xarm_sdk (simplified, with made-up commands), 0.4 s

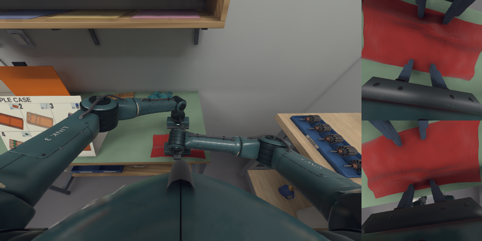R 386 15 16, 22 1 -98, 0 -100 -1, 41. L 499 15 16, -14 1 -99, 0 100 1, 42. Base. Head 0 48. Camera 108 0 577, 67 0 -74, 0 -100 0
right.set_servo_cartesian([386.3, 15.0, 15.6, -179.2, -12.7, -0.2])
right.set_gripper_position(314)
left.set_servo_cartesian([498.6, 14.9, 15.8, 179.4, -8.2, -179.8])
left.set_gripper_position(325)
base.move(0.0, 0.0, 0.0)
head.move(0.0, 48.0)

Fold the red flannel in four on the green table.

right.set_servo_cartesian([386.1, 15.0, 13.5, -179.3, -12.9, -0.4])
right.set_gripper_position(237)
left.set_servo_cartesian([499.2, 14.7, 14.3, 179.4, -8.1, -179.8])
left.set_gripper_position(247)
base.move(0.0, 0.1, 0.0)
head.move(0.1, 48.0)
